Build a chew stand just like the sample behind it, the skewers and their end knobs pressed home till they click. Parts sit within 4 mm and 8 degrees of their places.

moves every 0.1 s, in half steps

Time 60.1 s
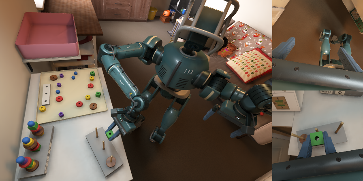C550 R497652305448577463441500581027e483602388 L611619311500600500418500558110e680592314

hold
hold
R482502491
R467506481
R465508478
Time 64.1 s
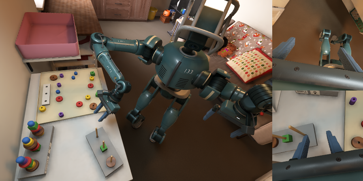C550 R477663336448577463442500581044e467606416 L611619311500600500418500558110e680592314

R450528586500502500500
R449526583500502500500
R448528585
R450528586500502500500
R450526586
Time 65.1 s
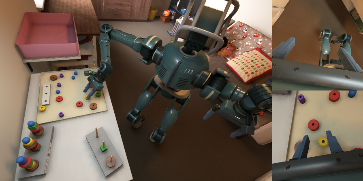C550 R450679380447576464444500583044e471617471 L611619311500600500418500558110e680592314

R489528517
hold
hold
hold
hold
R504518501
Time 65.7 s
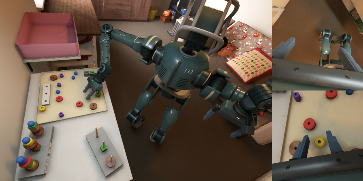C550 R450682381446576464444500583044e472618473 L611619311500600500418500558110e680592314

R506536502
R504540501
R502534501
R502526501
R500516500
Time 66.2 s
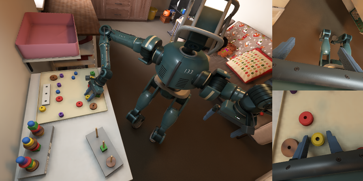C550 R450691382446576464445500583044e470619470 L611619311500600500418500558110e680592314

R500508500
hold
hold
R500502500500500500460
R500502500500500500460
R500502500501500498460
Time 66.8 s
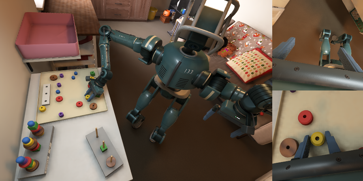C550 R450692382446576464444500583039e470619470 L611619311500600500418500558110e680592314

R500502500501500498466
hold
hold
R500488500
R501464498
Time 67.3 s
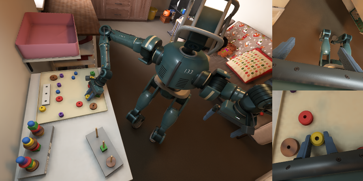C550 R450690382447577464445500583031e471619470 L611619311500600500418500558110e680592314

R504440489
R511428476
R523432455e484480464 Le502500501
R536448434502498501500e471474429
R542460422e468474409
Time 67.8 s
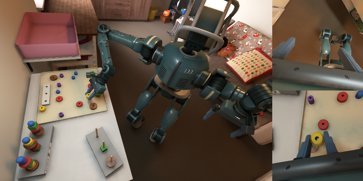C550 R457673370447577464444500583031e468615463 L611619311500600500418500558110e680592314

R544466418e474474400
R546466419499498502500e483474399
R546466419e491474400
R545466416498498499500
R544466418
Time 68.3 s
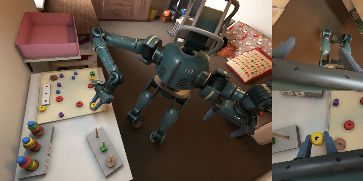C550 R470664347447576463443500582031e464608435 L611619311500600500418500558110e680592314

R546466419500498500500
R546466419
R543466420
R542466422498498499500
R538472433e530480432
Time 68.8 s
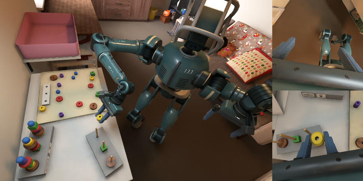C550 R482654325448577463442500581031e469603410 L611619311501600500418500558110e680592314

R527480450
R515488471
R506494489500498500500
hold
hold
hold
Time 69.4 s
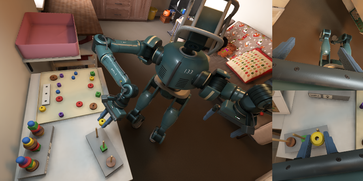C550 R485652320448577462441500581031e473600403 L611619311500600500418500558110e680592314

R483504489
R467508479
R467508479
R477506483
R488506491
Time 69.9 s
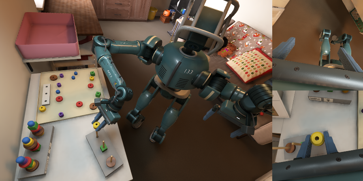C550 R479653316448577462441500581031e473602403 L611619311500600500418500558110e680592314

R497508497
R500512500
R500518500
R500536500
R500556500
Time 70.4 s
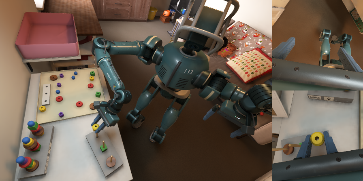C550 R479659315448577462441500581031e473605402 L611619311500600500418500558110e680592314

R500572500
R499580502
R502582501e502536490
R500576500e504534489
R500556500e504528491
